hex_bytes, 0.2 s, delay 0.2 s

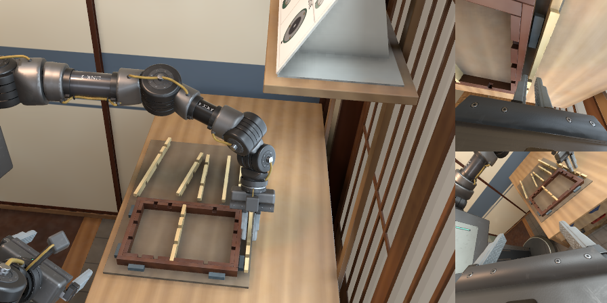R -272 691 553, 10 59 80, 84 38 -39, 110. L 89 963 855, -4 89 -44, 100 0 -9, 16. Base. Camera 1804, 2 63 78, 100 -3 0

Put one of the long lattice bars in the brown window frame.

800800800800800800000818803832800800800DAC800800800
